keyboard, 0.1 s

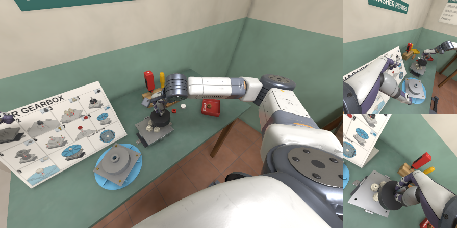R -53 445 413, 0 100 0, -55 0 83, 7, tips 14 36 124, 24 58 126, 6 59 125, -10 42 56, -22 41 51. L -448 271 168, 74 68 2, -3 7 -100, 96, tips 15 12 123, 21 -106 124, 4 -106 125, -13 -107 122, -28 -104 102. Base. Head -28 48. Camera 599, 0 74 67, 100 0 0

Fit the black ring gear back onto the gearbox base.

R> a7 f7 s3 q1 x7
